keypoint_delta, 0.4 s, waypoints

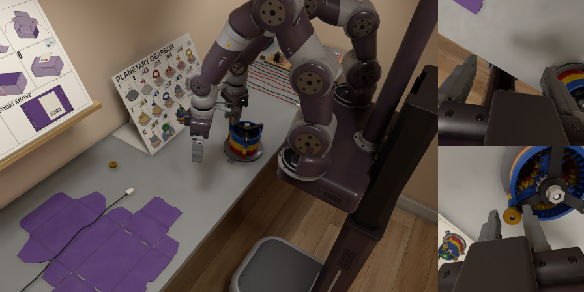R 108 835 1069, 0 100 1, 56 1 -83, 34. L 2 750 819, 0 100 0, 15 0 99, 94. Base. Camera 948, 5 67 74, 100 -7 0

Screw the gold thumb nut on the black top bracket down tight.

R500500499476500459524499543 L500500499501500501499500501 B500499500
